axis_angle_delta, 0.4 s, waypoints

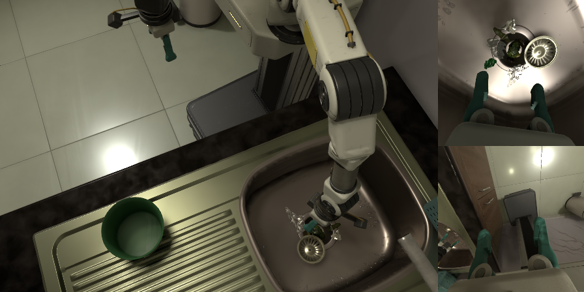R 335 61 1064, 0 0 -100, 0 -100 0, 72. L 153 545 766, 0 0 -100, 94 33 0, 72. Camera 494 602 1780, -19 -33 -92, -87 49 1

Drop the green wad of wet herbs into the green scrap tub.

right position: 0.0 0.0 0.0; rotation: 0.76 -0.64 -0.03 0.1
left position: -4.3 1.2 -8.8; rotation: 0.09 -0.11 -0.99 0.9; gripper: 3.2
